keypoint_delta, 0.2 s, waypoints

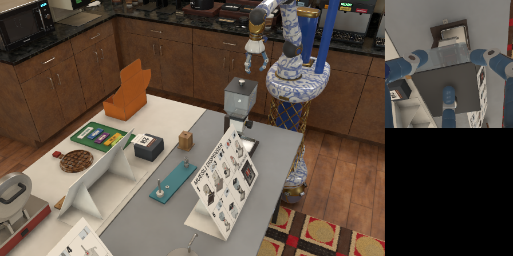R 281 735 1490, 1 100 1, 35 1 -94, 59, tips 0 -37 146, 33 19 146, -33 19 146. Base. Camera 1924, -1 59 81, 100 2 0

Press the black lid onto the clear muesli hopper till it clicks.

R505500507499500505503501497t500499500i500500500m500500500
